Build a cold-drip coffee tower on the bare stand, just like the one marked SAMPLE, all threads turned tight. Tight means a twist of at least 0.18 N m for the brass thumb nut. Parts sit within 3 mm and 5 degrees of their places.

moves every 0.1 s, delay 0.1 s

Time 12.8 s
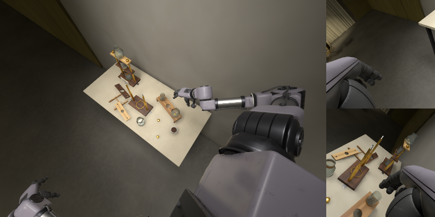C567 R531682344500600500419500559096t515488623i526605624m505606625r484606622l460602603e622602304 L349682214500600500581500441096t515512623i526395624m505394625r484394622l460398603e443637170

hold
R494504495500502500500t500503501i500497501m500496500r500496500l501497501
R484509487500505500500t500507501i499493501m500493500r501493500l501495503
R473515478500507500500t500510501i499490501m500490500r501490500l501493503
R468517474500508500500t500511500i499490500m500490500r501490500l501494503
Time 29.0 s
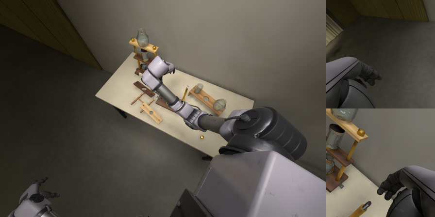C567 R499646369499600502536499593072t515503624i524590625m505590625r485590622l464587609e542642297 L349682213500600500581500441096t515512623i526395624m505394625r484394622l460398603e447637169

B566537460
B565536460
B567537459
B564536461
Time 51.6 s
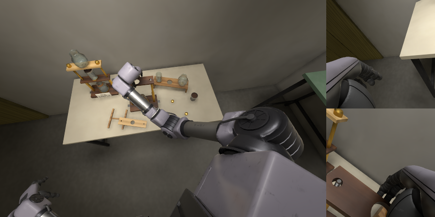C567 R454649361500600500484500599053t515513624i524581625m505581626r486581622l466575609e510634285 L349682213500600500581500441096t515512623i526395624m505394625r484394622l460398603e443637170

R501501500t501517498
Rt501518498i499491499
Rt501520497i499490499m500493499r500497500
hold
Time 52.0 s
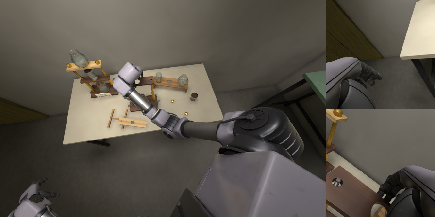C567 R454649361500600500484500599053t515513624i524581625m505581626r486581622l466575609e510635285 L349682213500600500581500441096t515512623i526395624m505394625r484394622l460398603e443637170

hold
R500500500500499499500
R499500500
hold
R500500500499499500500
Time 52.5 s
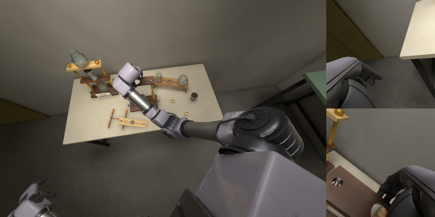C567 R454649361501600500483501599053t515513624i524581625m505581626r486581622l466575609e510635285 L349682213500600500581500441096t515512623i526395624m505394625r484394622l460398603e443637170

R500501500
R500502500500500500500
R500503500
R500504500
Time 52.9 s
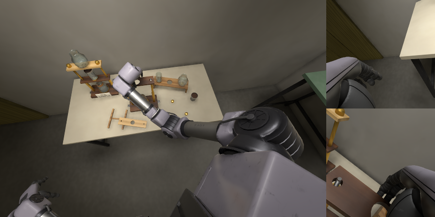C567 R454650361501600499483501598053t515513624i524581625m505581626r486581622l466575609e510635285 L349682214500600500581500441096t515512623i526395624m505394625r484394622l460398603e443637170

hold
hold
hold
R500504500
R500508500
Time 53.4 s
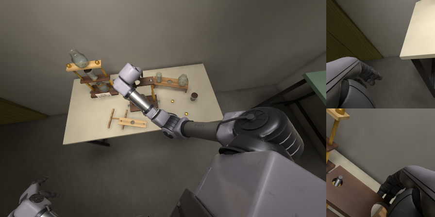C567 R454651361501600499483501598053t515513624i524581625m505581626r486581622l466575609e511635285 L349682213500600500581500441096t515512623i526395624m505394625r484394622l460398603e443637170

R500513500
R500516500
R500519500
R500520500
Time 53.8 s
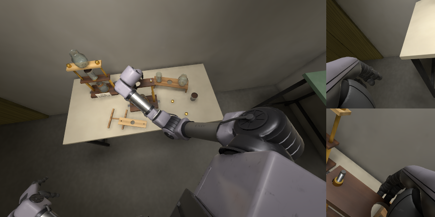C567 R454655361501600499483501598053t515513624i524581625m505581626r486581622l466575609e512636284 L349682213500600500581500441096t515512623i526395624m505394625r484394622l460398603e443637170

R500522500
R500521500
R500520500
R500516500
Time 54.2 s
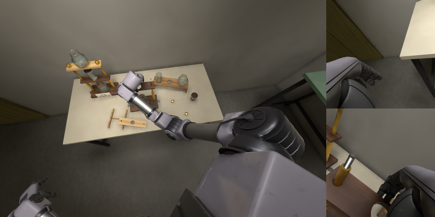C567 R454664361501600499483501598053t515513624i524581625m505581626r486581622l466575609e514638283 L349682213500600500581500441096t515512623i526395624m505394625r484394622l460398603e443637170

R500510500
hold
hold
hold
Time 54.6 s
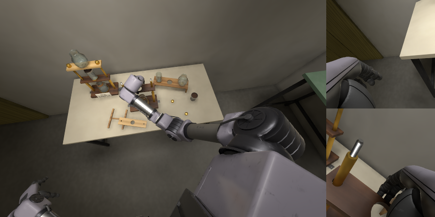C567 R454669361501600499483501598053t515513624i524581625m505581626r486581622l466575609e516639282 L349682213500600500581500441096t515512623i526395624m505394625r484394622l460398603e443637170

R500506499500499500500
R501513499
R501519500
R500521500
R500521500
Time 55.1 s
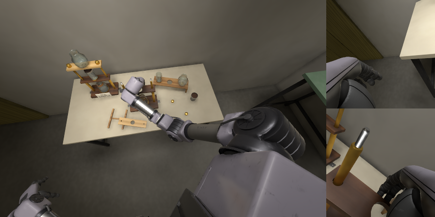C567 R454673361501600499482501598053t515513624i524581625m505581626r486580622l466575609e517639282 L349682213500600500581500441096t515512623i526395624m505394625r484394622l460398603e443637170

R500519500
R500516500
R500514500
R500511500
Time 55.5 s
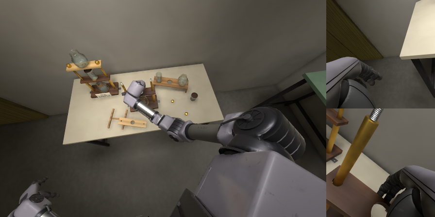C567 R454681361501600499482501598053t515513624i524581625m505581626r486581622l466575609e518640282 L349682213500600500581500441096t515512623i526395624m505394625r484394622l460398603e443637170

R500508500
R500504500
hold
hold
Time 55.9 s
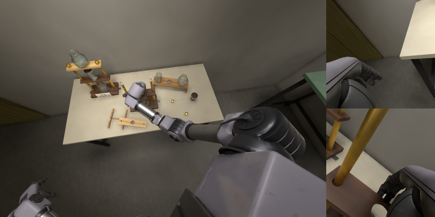C567 R454685361501600499482501598053t515513624i524580625m505581626r486580622l466575609e518640282 L349682213500600500581500441096t515512623i526395624m505394625r484394622l460398603e443637170

Rt500510499i500495499m500497499r500498500
R500500500t500499500i500499500m500499500r500499500
R500499500i500501500m500501500r500501500l500501500
hold
R500499500t499500500i500501500m500501500r500502500l500502500
R500497500t500499500i500501500m500502500r500502500l500502500
R501487501t500495500i500505500m500505500r500505500l499505500
R503476504t500492500i501508500m500508500r499508500l498511500
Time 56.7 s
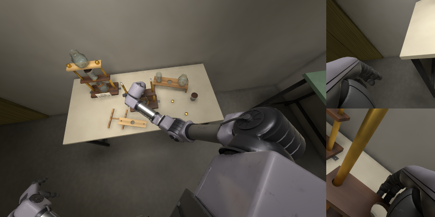C567 R454684361501600499482501598058t515510624i524583625m505582626r486582622l466577609e518640282 L349682213500600500581500441096t515512623i526395624m505394625r484394622l460398603e443637170

R509466514t500494500i501506500l498509500
R516462524
R524465534l500502500
R528474540500499500500t500501500
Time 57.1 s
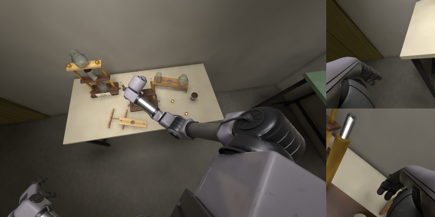C567 R458672366500600499482501598072t515503624i524590625m505590626r485590622l464587609e519639286 L349682213500600500581500441096t515512623i526395624m505394625r484394622l460398603e443637170

R532489544500495500500t500501500l500502499
R533503546500489500500
R533514544500484500500l500501500
R531518541501482500500l500499501
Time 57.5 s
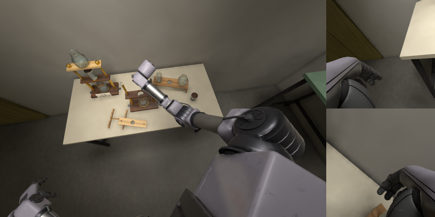C567 R470666383501600499474501597071t515504624i524590625m505590626r485590622l463589609e529637301 L349682214500600500581500441096t515512623i526395624m505394625r484394622l460398603e443637170

R530520540501481500500l500499501
R528520539500481501500l500501500
R526520537500483501500l500501500
R524519533501486501500
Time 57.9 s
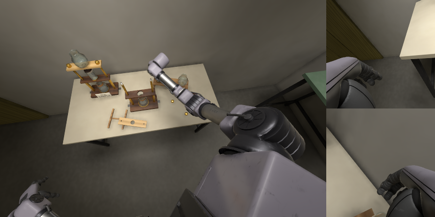C567 R482674400501600499450501586071t515504624i524590625m505590626r485590622l463589609e542633314 L349682213500600500581500441096t515512623i526395624m505394625r484394622l460398603e443637170

R516521522501490501500
R508522510500495501500
R502516502500498500500
R501507500
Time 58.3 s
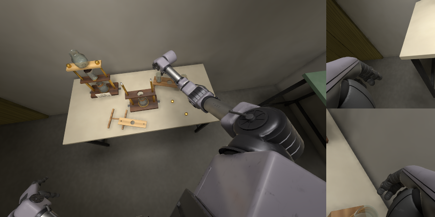C567 R489682410500600499437501578071t515504624i524590625m505590626r485590622l463589609e543628321 L349682214500600500581500441096t515512623i526395624m505394625r484394622l460398603e443637170

hold
hold
R499512500m500499499r500499500
R499524500
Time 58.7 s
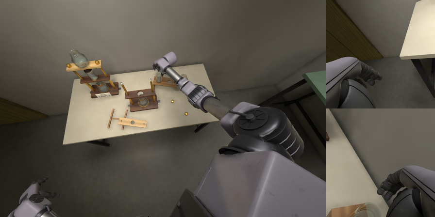C567 R489684410500600500437501578071t515504624i524590625m505590626r485590622l463589609e543628321 L349682213500600500581500441096t515512623i526395624m505394625r484394622l460398603e443637170

R499526499m500499500
R500521500
R501512500
R500504500
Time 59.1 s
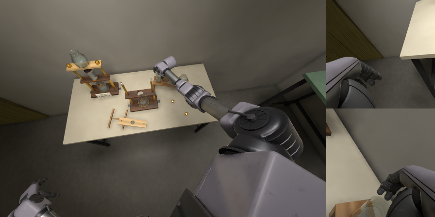C567 R489693410500600499437501578071t515504624i524590625m505589625r485589622l463589609e539626321 L349682213500600500581500441096t515512623i526395624m505394625r484394622l460398603e443637170

hold
hold
R500501500t500504500i500496500m500497500r500497500l501497500
Rt500507500i499493500m500493500r501493500l501494500
Rt500510500i499490500m500490500r501491500l502492500
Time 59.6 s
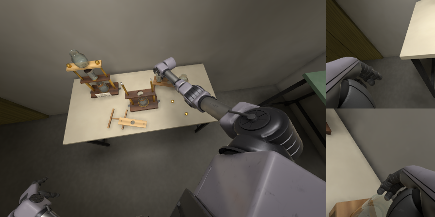C567 R489694410500600500437500578069t515504624i524589625m505588625r485589622l463587610e538626321 L349682214500600500581500441096t515512623i526395624m505394625r484394622l460398603e443637170

Rt500511500i499494500m500493500r501490500l502492499
Rt500509500i500495500m500498500r501494500l501496499
Rt500499500i500499500m500499500r500499500l500501500
Rt500502500i500498500m500498500r500498500l500499500
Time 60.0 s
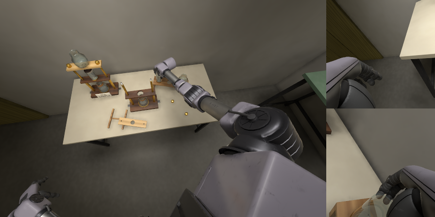C567 R489694410500600500437501578050t515515624i523580625m505580626r486578622l466577609e538626321 L349682213500600500581500441096t515512623i526395624m505394625r484394622l460398603e443637170

Rt501517497i499491499m500494499r500497500l501497500
Rt503531493i499484498m500491498
R500498500t503534491i499482497m500490498
R500488500t503530492m500488497r500499500l500499500
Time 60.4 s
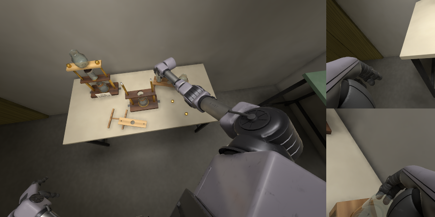C567 R489694410500600500437501578047t515518624i523579625m505579626r487575622l466575609e538626321 L349682213500600500581500441096t515512623i526395624m505394625r484394622l460398603e443637170

R499474500t502525494i499484497m500489497r500497500l501497500
R493462497500498500500t502520496i499486498m500491498
R484455492500496500500t502516497i499489498m500492498
R474455487500495500500t502513498i499491499m500493499
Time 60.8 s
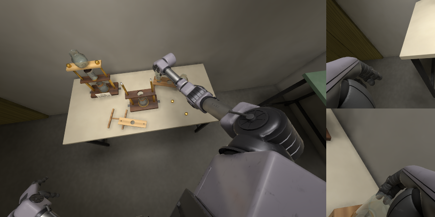C567 R487683409501600500436500577047t514518624i523579625m505579626r487572622l467572609e542628320 L349682213500600500581500441096t515512623i526395624m505394625r484394622l460398603e443637170

R467458483500495500500t502511498i499492499m500494499
R463461480499495501500t502510499i499493500
R463462479499494501500
R465464476500494500500t501512498i499492499
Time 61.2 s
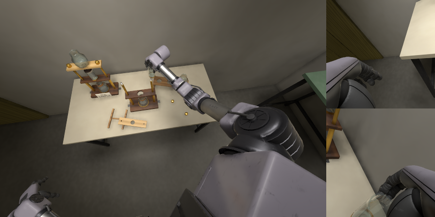C567 R474666401500600500431500572048t515516624i523579626m505579626r487572622l467572609e538628319 L349682213500600500581500441096t515512623i526395624m505394625r484394622l460398603e443637170

R467468471500494500500
R471475462499494500500
R476481455499494500500
R483489450500494500500
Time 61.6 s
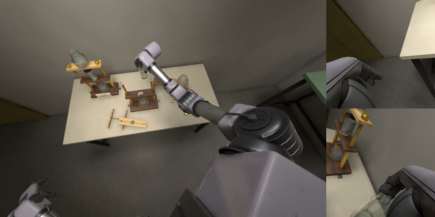C567 R461654388500600500425500566048t515516624i523578625m505578626r487572622l467572609e530629314 L349682214500600500581500441096t515512623i526395624m505394625r484394622l460398603e443637170

R489496449500495500500t501514498
R493499452499495500500
R494501457499496500500
R496507470499497499500
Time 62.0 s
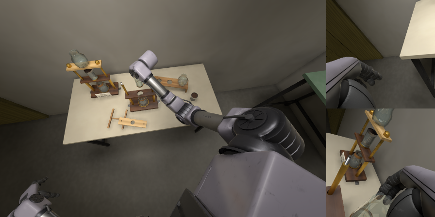C567 R457652368500600500420499560047t515516624i523578625m505579626r487572622l467572609e528636302 L349682213500600500581500441096t515512623i526395624m505394625r484394622l460398603e443637170

R497513481
R499511492
R500504498
hold
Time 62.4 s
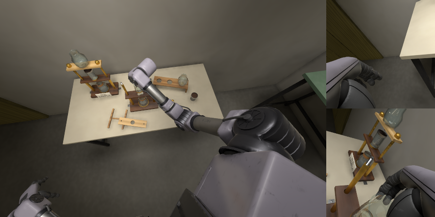C567 R456656361501600500419501559047t515516624i523578625m505579626r487572622l467572609e527640295 L349682213500600500581500441096t515512623i526395624m505394625r484394622l460398603e443637170

hold
R499502500500500501500
R499505500
R500509499501500501500
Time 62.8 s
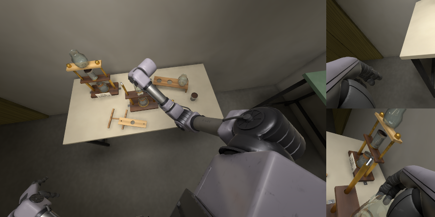C567 R456656361500600500419500559047t515516624i523578625m505579626r487572622l467572609e527640295 L349682213500600500581500441096t515512623i526395624m505394625r484394622l460398603e443637170

R500512499
R501514500
R500514501
R500513501
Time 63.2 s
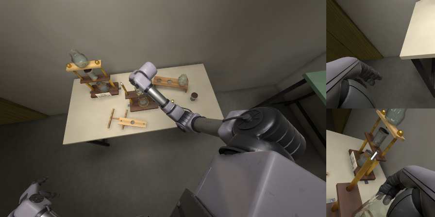C567 R456661361499600500419499559047t515516624i523578625m505579626r487572622l467572609e529641293 L349682213500600500581500441096t515512623i526395624m505394625r484394622l460398603e443637170

R500512500
R500509499
R500507500
R500504500
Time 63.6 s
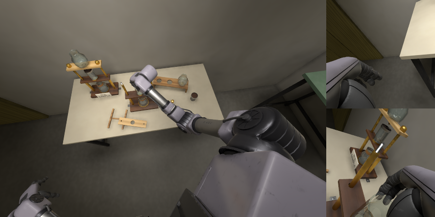C567 R456666361499600500419499559047t515516624i523578625m505579626r487572622l467572609e530642292 L349682213500600500581500441096t515512623i526395624m505394625r484394622l460398603e443637170

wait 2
R500500500t500507500i500496500m500497500
R500499500t500499500i500499500m500499500
Ri500501500m500501500r500501500l500501500
R500499500
